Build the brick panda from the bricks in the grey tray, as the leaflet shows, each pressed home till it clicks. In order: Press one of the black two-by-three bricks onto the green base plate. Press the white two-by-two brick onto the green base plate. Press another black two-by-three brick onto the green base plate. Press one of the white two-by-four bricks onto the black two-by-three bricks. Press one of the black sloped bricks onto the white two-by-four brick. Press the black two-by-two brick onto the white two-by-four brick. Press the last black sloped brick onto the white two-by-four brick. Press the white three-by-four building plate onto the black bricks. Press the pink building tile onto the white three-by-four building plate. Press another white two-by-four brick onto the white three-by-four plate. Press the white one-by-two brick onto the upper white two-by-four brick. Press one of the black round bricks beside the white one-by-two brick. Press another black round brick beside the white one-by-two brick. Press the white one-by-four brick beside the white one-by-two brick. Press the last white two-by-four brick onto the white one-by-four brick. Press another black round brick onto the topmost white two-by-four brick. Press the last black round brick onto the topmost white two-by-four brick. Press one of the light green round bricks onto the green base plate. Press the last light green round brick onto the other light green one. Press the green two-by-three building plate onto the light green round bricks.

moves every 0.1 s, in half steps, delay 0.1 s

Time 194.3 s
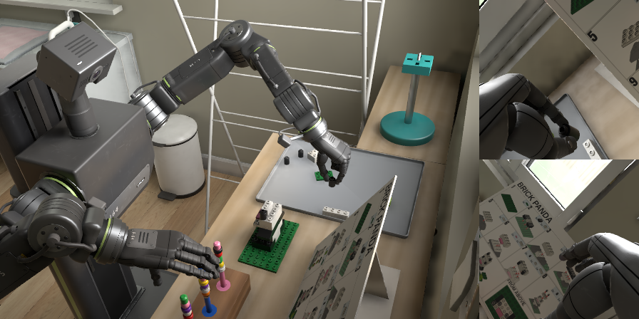C538 R468643367534594501594466502081t513490603i518589604m503590605r489590602l476588586e367645350 L537677455502600499411502545006t512475604i513452606m506462553r492466548l482466544e490627538

L370488495t502490498r500499499l500499499e476466509
L375498495499496502500e478470501
L394512495e485476495
L417522496499498502500
L448528499
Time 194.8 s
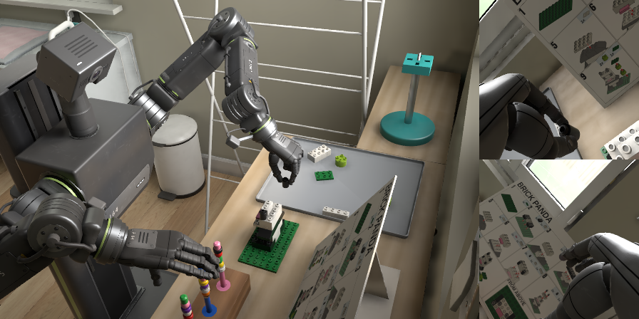C538 R468643367534594501594466502081t513490603i518589604m503590605r489590602l476588586e367645350 L511675454503600498409503542006t513475604i513452606m506462553r492465547l482465543e485619540

L473528499
L491524501
L497518501
hold
hold
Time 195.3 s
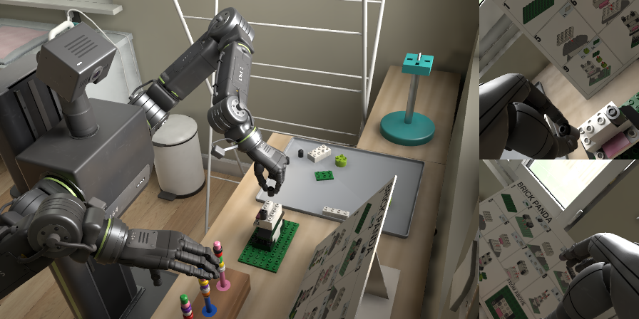C538 R468643367534594501594466502081t513490603i518589604m503590605r489590602l476588586e367645350 L504680453502600498409503542006t513475604i513452606m506462553r492465547l482465543e485619538

hold
hold
L499510504
L499522504499500502500
L499528502
L498524499499500502500
